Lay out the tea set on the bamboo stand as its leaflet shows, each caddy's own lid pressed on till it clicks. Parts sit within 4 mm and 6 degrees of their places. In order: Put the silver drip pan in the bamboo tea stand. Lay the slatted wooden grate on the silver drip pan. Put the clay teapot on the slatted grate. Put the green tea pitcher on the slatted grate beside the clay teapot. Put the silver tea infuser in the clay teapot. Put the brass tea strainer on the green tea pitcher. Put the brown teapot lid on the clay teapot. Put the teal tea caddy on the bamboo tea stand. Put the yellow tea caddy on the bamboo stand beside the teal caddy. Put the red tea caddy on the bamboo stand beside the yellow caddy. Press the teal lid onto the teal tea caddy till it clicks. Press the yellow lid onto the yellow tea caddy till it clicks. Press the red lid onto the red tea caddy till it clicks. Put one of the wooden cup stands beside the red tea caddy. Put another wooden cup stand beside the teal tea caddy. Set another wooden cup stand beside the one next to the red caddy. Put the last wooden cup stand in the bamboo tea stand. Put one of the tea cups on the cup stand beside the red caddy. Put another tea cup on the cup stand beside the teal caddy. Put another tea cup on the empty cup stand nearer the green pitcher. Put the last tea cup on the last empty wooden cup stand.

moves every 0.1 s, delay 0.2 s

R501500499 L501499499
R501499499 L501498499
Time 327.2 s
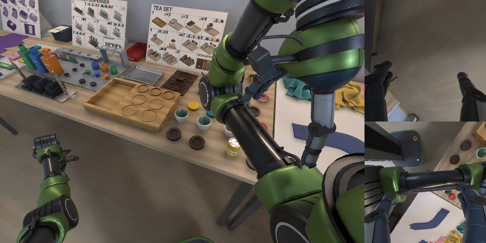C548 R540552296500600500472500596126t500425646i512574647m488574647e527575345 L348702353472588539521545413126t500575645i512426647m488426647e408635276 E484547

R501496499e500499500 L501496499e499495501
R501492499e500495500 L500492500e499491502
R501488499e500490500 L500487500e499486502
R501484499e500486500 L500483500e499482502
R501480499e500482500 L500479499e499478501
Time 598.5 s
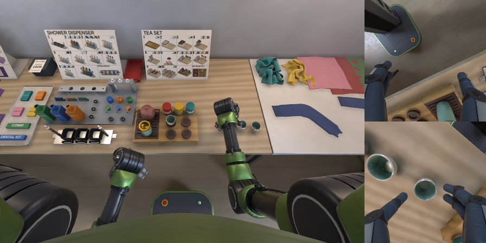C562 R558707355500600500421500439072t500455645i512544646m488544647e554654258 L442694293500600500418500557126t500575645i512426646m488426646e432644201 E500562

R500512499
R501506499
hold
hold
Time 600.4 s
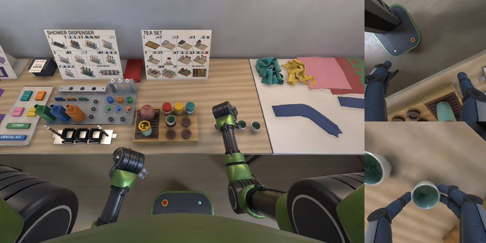C562 R558713355500600500421500439049t500467646i512532646m488532647e554654258 L442694293500600500418500557126t500575645i512426646m488426646e432644201 E500562

Rt500504499i500497499m500497499
Rt500513497i500490498m500490498
Rt500522493i500483496m500484496
R500498499t500525491i500481495m500482494
R500494499t500524492i500480495m500480495
R499486499m500480494
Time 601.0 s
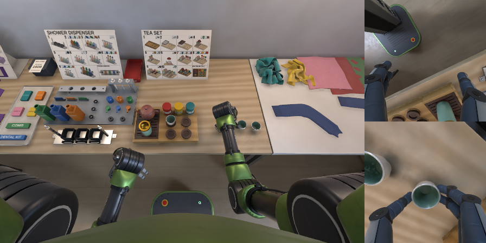C562 R558713355500600500421500439043t500470645i512531646m488530647e554654258 L442694293500600500418500557126t500575645i512426646m488426646e432644201 E500562

R495470500
R487456500
R471451502
R454456503
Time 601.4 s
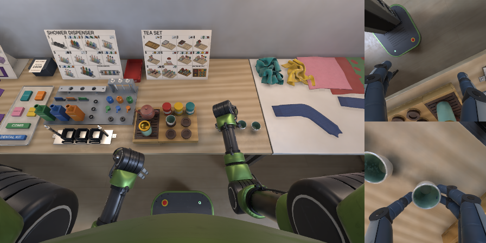C562 R558710355500600500421500439042t500471645i512531646m488529647e553654258 L442694293500600500418500557126t500575645i512426646m488426646e432644201 E500562

R439468504
R431480505
R427490505
R425495505
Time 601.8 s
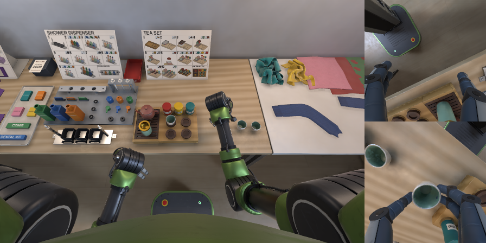C562 R546696356500600500421500439042t500471645i512531646m488529647e551653262 L442694294500600500418500557126t500575645i512426646m488426646e432644201 E500562

R425498505
R428500504
R440502503
R455503502
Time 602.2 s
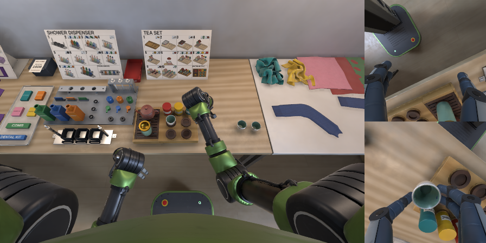C562 R522693358500600500421500439042t500471645i512531646m488529647e544650269 L442694293500600500418500557126t500575645i512426646m488426646e432644201 E500562

R474503501
R488501500
hold
hold
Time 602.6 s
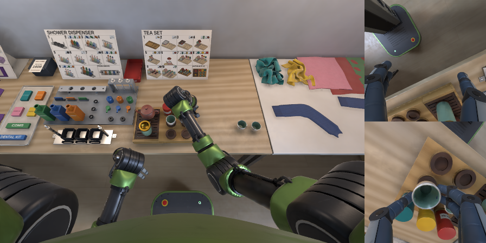C562 R506694359500600500421500439042t500471645i512531646m488529647e537647274 L443694293500600500418500557126t500575645i512426646m488426646e433644201 E500562

hold
hold
hold
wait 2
R501500499
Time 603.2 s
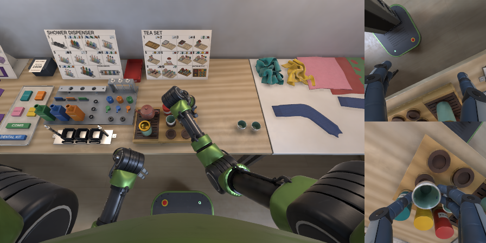C562 R505695359500600500421500439042t500471645i512531646m488529647e536647275 L442694293500600500418500557126t500575645i512426646m488426646e432644201 E500562

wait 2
R502503499
R502506500
R502513500
R502517501
R501518500
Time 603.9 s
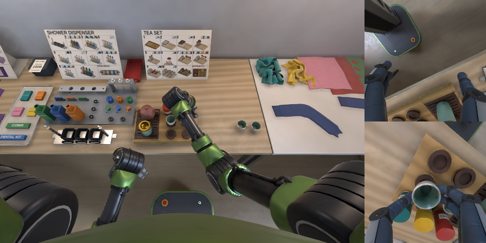C562 R505696359500600500421500439042t500471645i512531646m488529647e536647275 L442694293500600500418500557126t500575645i512426646m488426646e432644201 E500562

R501516500
R501511499
R500508499
hold
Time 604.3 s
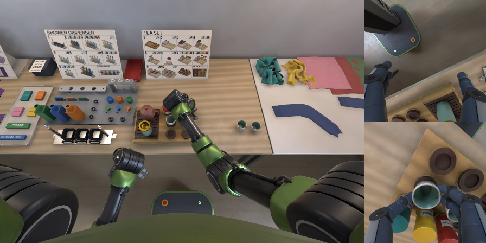C562 R505702359500600500421500439042t500471645i512531646m488529647e536647275 L442694293500600500418500557126t500575645i512426646m488426646e432644201 E500562

hold
hold
Rt500517495i500484496m500485496
Rt500506499i500494499m500495499
Rt500499500i500501500m500501500
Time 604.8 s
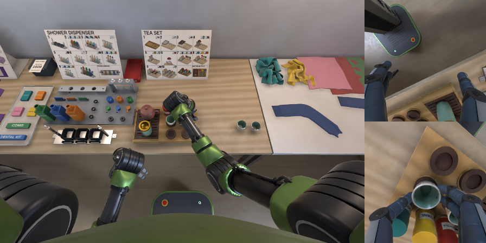C562 R505703359500600500421500439042t500471645i512531646m488529647e536647275 L442694293500600500418500557126t500575645i512426646m488426646e432644201 E500562

Rt500498500i500502500m500502500
Rt500498500i500503500m500503500
R501500499t500497500i500504500m500504500
Rt500491500i500508500m500508500
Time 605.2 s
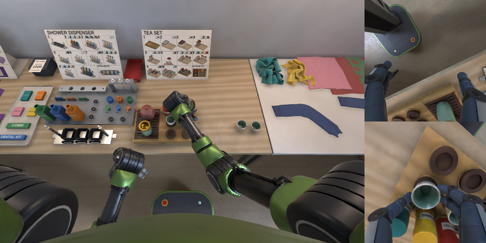C562 R505703359500600500421500439047t500468645i512532646m488531647e536647275 L442694293500600500418501557126t500575645i512426646m488426646e432644201 E500562

Ri500506500
hold
Rt500498501
hold
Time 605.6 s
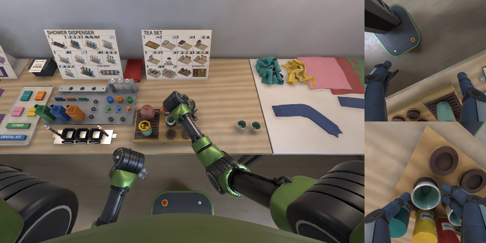C562 R505703359500600500421500439059t500461645i512538647m488537647e536647275 L442694293500600500418500557126t500575645i512426646m488426646e432644201 E500562

R501494499
R502488499
R508476499
R516467499
R533466498500499500500
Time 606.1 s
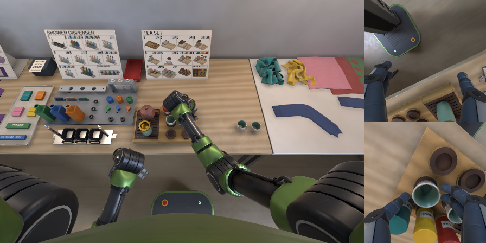C562 R505701359500600500421500439063t500459646i512539646m488539647e536647274 L442694293500600500418501557126t500575645i512426646m488426646e432644201 E500562

R549472497
R562482496
R568489496
R570494496
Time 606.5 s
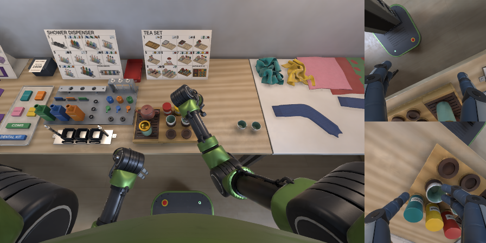C562 R516691359500600500421500438063t500459646i512539646m488539647e540649272 L443694293501600500418501557126t500575645i512426646m488426646e433644201 E500562

R570497496
R570499496
R570499496
R570500496
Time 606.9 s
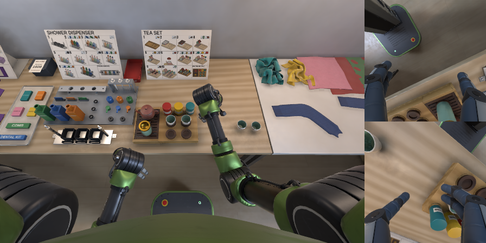C562 R538689358499600500422499438063t500459646i512539646m488539647e547651267 L442694293500600500418501557126t500575645i512426646m488426646e432644201 E500562

R570501496
R570505496
R568509496
R564518497
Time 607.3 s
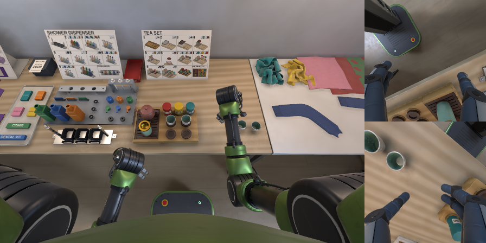C562 R560690358499600500422499438063t500459646i512539646m488539647e553653263 L442694293500600500418501557126t500575645i512426646m488426646e432644201 E500562

R557526497
R541529497
R525527497
R511518498
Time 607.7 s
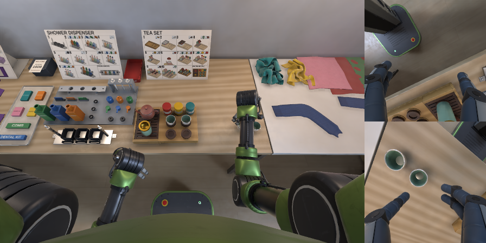C562 R580696357499600500422499438063t500459646i512539646m488539647e557653262 L442694293500600500418500557126t500575645i512426646m488426646e432644201 E500562

R504510498
hold
hold
hold
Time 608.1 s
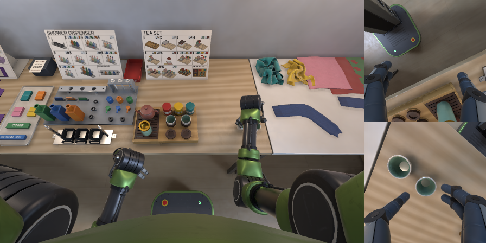C562 R585702357500600500421500438063t500459646i512539646m488539647e558653261 L442694293500600500418500557126t500575645i512426646m488426646e432644201 E500562

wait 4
R499499499
hold
hold
hold
R500503499t500496500i500504500m500504500
R500507499i500505500m500505500
R499515498t500496500i500504500
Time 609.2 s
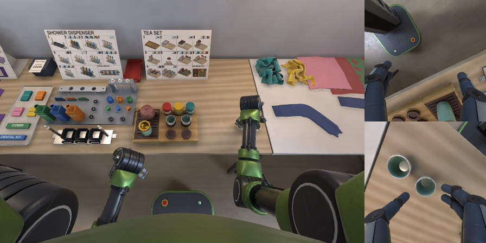C562 R585702357500600500421500438063t500459646i512539646m488539647e558653261 L442694293500600500418500557126t500575645i512426646m488426646e432644201 E500562

R499520498
R499523498
R500522499
R500517499
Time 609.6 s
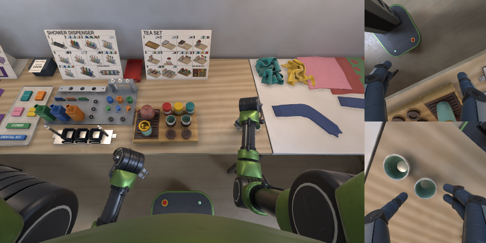C562 R584706356500600500421500438071t500455646i512544646m488544647e558653260 L442694293500600500418500557126t500575645i512426646m488426646e432644201 E500562

R500512499
hold
R500503499
hold
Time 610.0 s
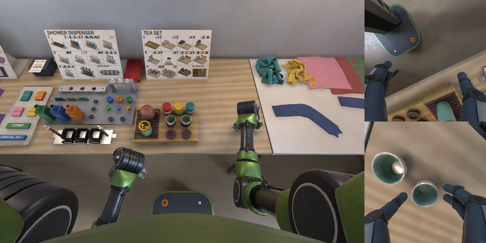C562 R584712356500600500421500438072t500455646i512544646m488544647e558653260 L442694293500600500418500557126t500575645i512426646m488426646e432644201 E500562

hold
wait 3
Rt500504500i500495500m500495500
hold
Rt500505500i500495500m500495500
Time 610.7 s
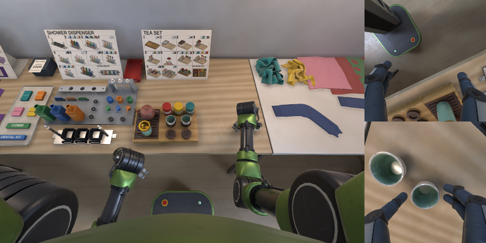C562 R584713356500600500421500438072t500455646i512544646m488544647e558653260 L442694293500600500418500557126t500575645i512426646m488426646e432644201 E500562

Rt500505500i500495500m500495500
Rt500505500i500495500m500495500
Rt500505500i500495500m500495500
Rt500505500i500495500m500495500
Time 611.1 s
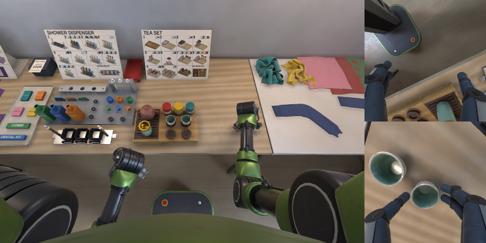C562 R584713356500600500421500438060t500461646i512538646m488538647e558653260 L442694293500600500418500557126t500575645i512426646m488426646e432644201 E500562

Rt500505500i500495500m500495500
Rt500506500i500495500m500495500
Rt500506500i500495500m500495500
Rt500501500i500499500m500495500
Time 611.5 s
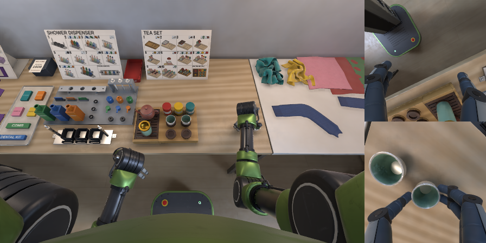C562 R584713356500600500421500438048t500467646i512532647m488532647e558653260 L442694293500600500418500557126t500575645i512426646m488426646e432644201 E500562

Rt500509498i500494499m500494499
Rt500518494i500487497m500487497
Rt500526491i500481495m500482495
R500497499t500524492m500481495
R500492499i500479494m500480494
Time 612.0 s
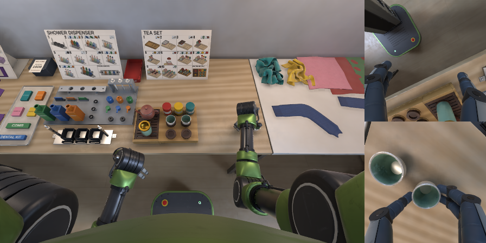C562 R584713356500600500421500438043t500470645i512531647m488530647e558653260 L442694293500600500418500557126t500575645i512426646m488426646e432644201 E500562

R498479499
R496463498501499499500
R488450497501498499500
R476444495500497500500
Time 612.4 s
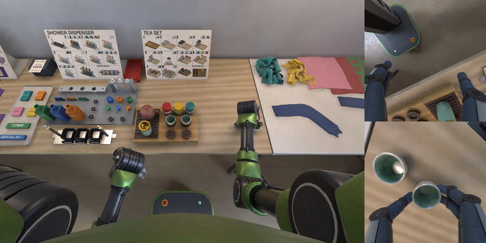C562 R584711356500600500421500438043t500471645i512530646m488530647e558653260 L442694293500600500418500557126t500575645i512426646m488426646e432644201 E500562

R461448493500497500500
R448458491499496500500
R438470489
R433482488499497501500
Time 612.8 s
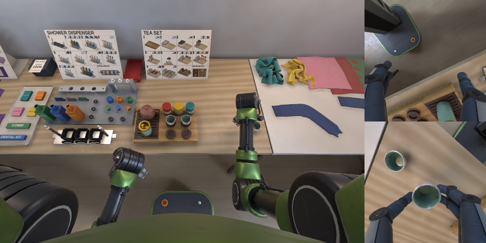C562 R578695356501600501423501436043t500471645i512530646m488530647e556653259 L442694293500600500418500557126t500575645i512426646m488426646e432644201 E500562

R430490488500497501500
R429495488500497501500
R428498488500497500500
R429499488500497500500
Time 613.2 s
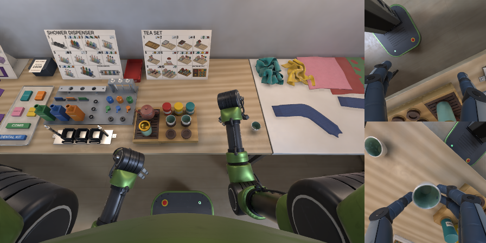C562 R555687352501600501426501433043t500471645i512530646m488530647e554654257 L442694293500600500418500557126t500575645i512426646m488426646e432644201 E500562

R428500488
R429500488500497501500
R429500488
R429500487499497501500
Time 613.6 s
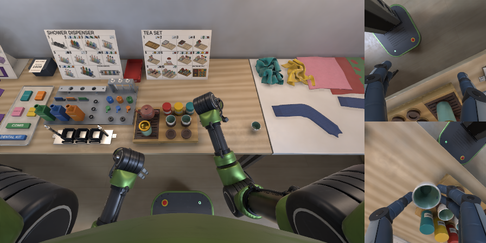C562 R532687348501600501428502431043t500471645i512530646m488530647e550653258 L442694293500600500418500557126t500575645i512426646m488426646e432644201 E500562

R429500488
R429502488500497501500
R430506488500497501500
R431511488500496501500
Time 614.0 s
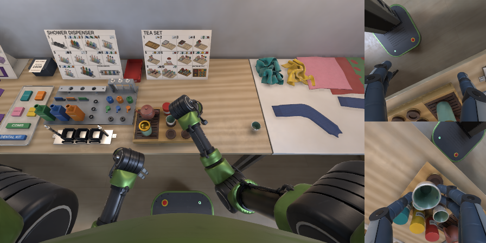C562 R509687345501600500430501429043t500471645i512530646m488530647e544652261 L442694293500600500418500557126t500575645i512426646m488426646e432644201 E500562

R441516490
R458520492
R476518495500498501500
hold
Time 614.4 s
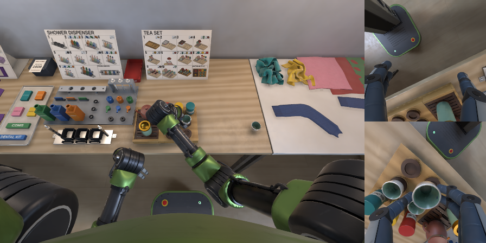C562 R488691341501600501432501427043t500471645i512530646m488530647e535650265 L443694293500600500418500557126t500575645i512426646m488426646e432644201 E500562

R497505498
R500501498500500500500
hold
R501499499
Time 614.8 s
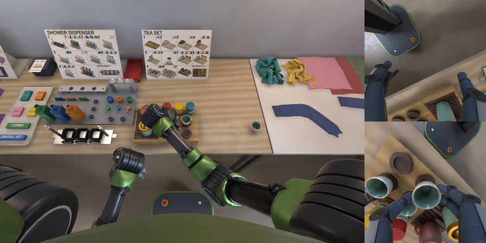C562 R484695341500600500433501426043t500471645i512530646m488530647e533649266 L443694293500600500418500557126t500575645i512426646m488426646e432644201 E500562

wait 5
R502499499
hold
hold
hold
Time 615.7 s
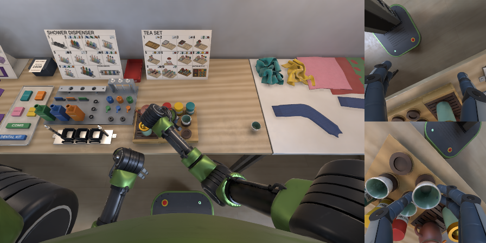C562 R484695341501600500433501426043t500471645i512530646m488530647e532649266 L442694293500600500418501557126t500575645i512426646m488426646e432644201 E500562

R501502499
R501506500
R501512500
R501516501
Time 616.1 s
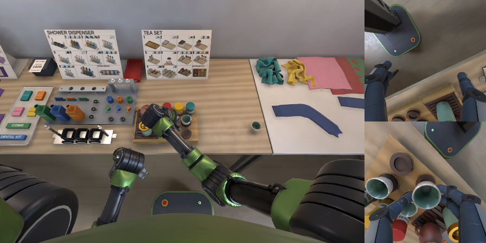C562 R484695341501600500433501426043t500471645i512530646m488530647e533649266 L442694293500600500418501557126t500575645i512426646m488426646e432644201 E500562

R501517500
R501515500
R501511499
R501507499
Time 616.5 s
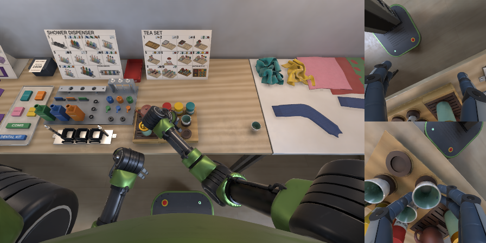C562 R484700341501600500433501426043t500471645i512530646m488530647e533649266 L443694293500600500418501557126t500575645i512426646m488426646e432644201 E500562

Rt500522493m500479493
hold
hold
Rt500512498i500490498m500489498
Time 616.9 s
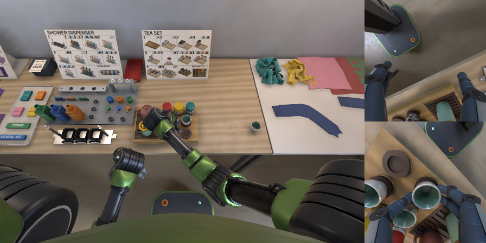C562 R484703341501600500433501426043t500471645i512530646m488530646e533649266 L442694293500600500418500557126t500575645i512426646m488426646e432644201 E500562

Rt500501500i500500501m500500501
Rt500499500i500502500m500502500
Rt500498500i500503500m500503500
Rt500497500i500504500m500503500
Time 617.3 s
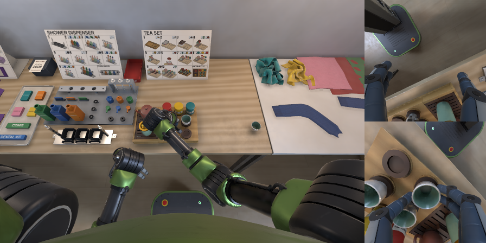C562 R484703341501600500433501426045t500469645i512531647m488531647e533649266 L442694294500600500418500557126t500575645i512426646m488426646e432644201 E500562

R500500499t500492500i500508500m500507500
Rt500492500i500506500
hold
hold
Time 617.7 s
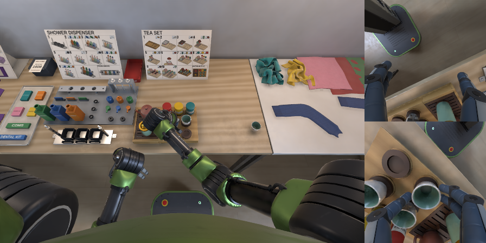C562 R484703341501600500433501426056t500463645i512537647m488536647e533649266 L443694293500600500418501557126t500575645i512426646m488426646e432644201 E500562

hold
R501496499m500501500
R501491499500500501500
R506481500
R514469501
R529465502
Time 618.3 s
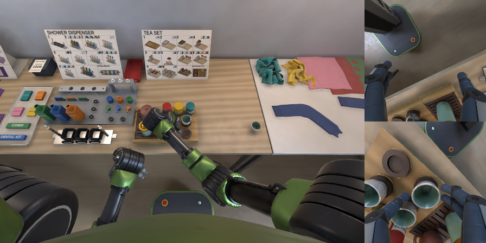C562 R484702341501600500433501426063t500459645i512539647m488539647e533649266 L443694293500600500418501557126t500575645i512426646m488426646e432644201 E500562

R547469504
R561479505
R570487506
R573493506
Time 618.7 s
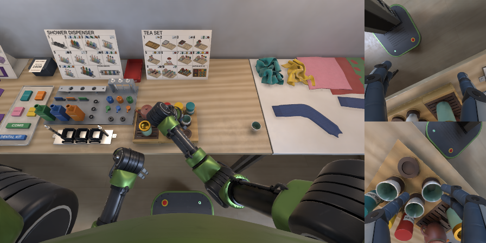C562 R491693342500600500433500426063t500459645i512539647m488539647e537650265 L443694293501600500418501557126t500575645i512426646m488426646e433644201 E500562

R574497506
R574499507
R573499507
R573499507
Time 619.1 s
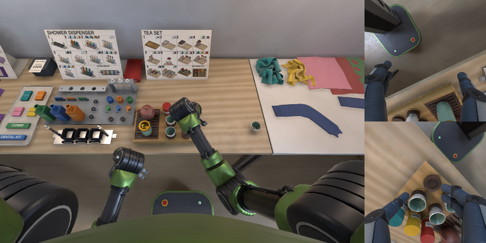C562 R514690344499600500433500426063t500459645i512539647m488539647e546653259 L442694293500600500418501557126t500575645i512426646m488426646e432644201 E500562

R573500506
R574500506
R574500506
R573500507
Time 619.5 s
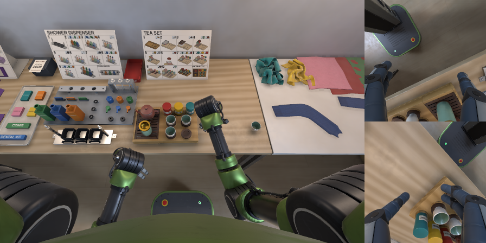C562 R537689347499600500433499426063t500459645i512539647m488539647e552654254 L442694293500600500418501557126t500575645i512426646m488426646e432644201 E500562

R573500507
R573500507
R573500507
R573502507
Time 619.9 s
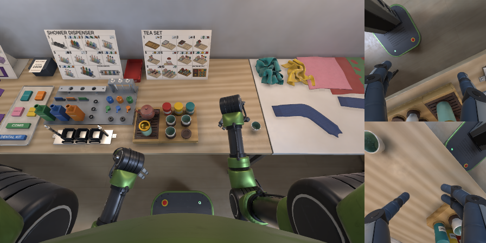C562 R560690350499600500433499426063t500459645i512539647m488539647e554654253 L442694294500600500418500557126t500575645i512426646m488426646e432644201 E500562

R573505507
R571512506
R567522505
R554528504
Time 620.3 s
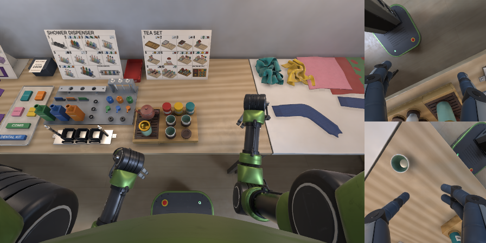C562 R584690352499600500433500426063t500459645i512539647m488539647e557654256 L442694293500600500418500557126t500575645i512426646m488426646e432644201 E500562

R536531502
R518525501
hold
hold
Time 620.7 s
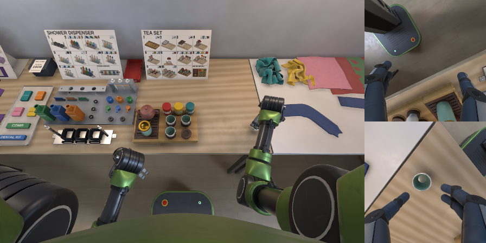C562 R601697354499600500433499426063t500459645i512539647m488539647e561653261 L442694293500600500418500557126t500575645i512426646m488426646e432644201 E500562

R500501499500500500500
hold
hold
hold
